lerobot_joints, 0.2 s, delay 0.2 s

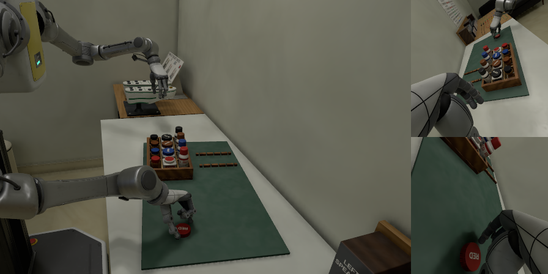R joints -5 58 -33 108 17 -31 3, 506 -436 31, 28 -32 -91, 76 66 0, 40, tips 12 12 134, 16 88 136, 7 47 80, -11 43 71. L joints 24 56 -19 110 84 -75 -34, 573 309 211, 0 0 -100, -34 94 0, 60, tips 12 -13 134, 26 -89 136, 7 -89 135, -11 -44 71. Torso joints 818. Base. Camera 310 -1050 636, 33 84 -43, 94 -34 7
{"right_j1.pos": -4.9, "right_j2.pos": 58.2, "right_j3.pos": -32.7, "right_j4.pos": 107.7, "right_j5.pos": 16.7, "right_j6.pos": -31.4, "right_j7.pos": 2.9, "right_grip.pos": 38, "right_thumb_x.pos": 12.2, "right_thumb_y.pos": 11.6, "right_thumb_z.pos": 134.0, "right_index_x.pos": 16.4, "right_index_y.pos": 87.6, "right_index_z.pos": 135.6, "right_middle_x.pos": 7.0, "right_middle_y.pos": 47.3, "right_middle_z.pos": 79.7, "right_ring_x.pos": -10.6, "right_ring_y.pos": 43.5, "right_ring_z.pos": 71.0, "left_j1.pos": 24.2, "left_j2.pos": 55.6, "left_j3.pos": -19.3, "left_j4.pos": 110.2, "left_j5.pos": 83.8, "left_j6.pos": -75.2, "left_j7.pos": -33.7, "left_grip.pos": 58, "left_thumb_x.pos": 12.4, "left_thumb_y.pos": -13.0, "left_thumb_z.pos": 133.7, "left_index_x.pos": 25.6, "left_index_y.pos": -89.1, "left_index_z.pos": 135.6, "left_middle_x.pos": 6.9, "left_middle_y.pos": -88.6, "left_middle_z.pos": 135.1, "left_ring_x.pos": -11.1, "left_ring_y.pos": -43.9, "left_ring_z.pos": 71.5, "t1.pos": 818.0, "forward.pos": 0.0, "left.pos": 0.0, "turn_left.pos": 0.0}

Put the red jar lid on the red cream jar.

{"right_j1.pos": -4.9, "right_j2.pos": 57.4, "right_j3.pos": -33.0, "right_j4.pos": 106.4, "right_j5.pos": 16.3, "right_j6.pos": -30.6, "right_j7.pos": 2.5, "right_grip.pos": 31, "right_thumb_x.pos": 13.3, "right_thumb_y.pos": 14.8, "right_thumb_z.pos": 134.0, "right_index_x.pos": 16.4, "right_index_y.pos": 79.2, "right_index_z.pos": 135.6, "right_middle_x.pos": 7.1, "right_middle_y.pos": 47.5, "right_middle_z.pos": 79.4, "right_ring_x.pos": -10.6, "right_ring_y.pos": 43.3, "right_ring_z.pos": 70.4, "left_j1.pos": 24.2, "left_j2.pos": 55.6, "left_j3.pos": -19.4, "left_j4.pos": 110.2, "left_j5.pos": 83.8, "left_j6.pos": -75.2, "left_j7.pos": -33.7, "left_grip.pos": 58, "left_thumb_x.pos": 12.7, "left_thumb_y.pos": -12.9, "left_thumb_z.pos": 133.7, "left_index_x.pos": 25.5, "left_index_y.pos": -89.4, "left_index_z.pos": 135.3, "left_middle_x.pos": 6.6, "left_middle_y.pos": -88.9, "left_middle_z.pos": 134.8, "left_ring_x.pos": -11.1, "left_ring_y.pos": -43.9, "left_ring_z.pos": 71.6, "t1.pos": 818.1, "forward.pos": 0.0, "left.pos": 0.0, "turn_left.pos": 0.0}
